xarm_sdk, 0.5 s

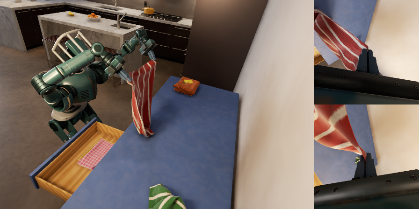R 530 -167 1299, 78 9 -62, 62 -1 78, 2. L 531 166 1298, 69 -47 -55, 62 0 78, 2. Base. Camera 937 -929 1761, -25 78 -57, 93 36 10
right.set_servo_cartesian([529.6, -167.4, 1299.2, 128.3, -3.7, 93.6])
right.set_gripper_position(16)
left.set_servo_cartesian([531.3, 165.8, 1298.4, 125.3, 16.7, 67.5])
left.set_gripper_position(15)
base.move(0.0, 0.0, 0.0)

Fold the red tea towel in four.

right.set_servo_cartesian([526.6, -165.3, 1302.2, 128.1, -3.6, 93.7])
right.set_gripper_position(2)
left.set_servo_cartesian([528.7, 167.0, 1300.4, 125.1, 16.8, 67.5])
left.set_gripper_position(1)
base.move(0.2, -0.3, 0.0)
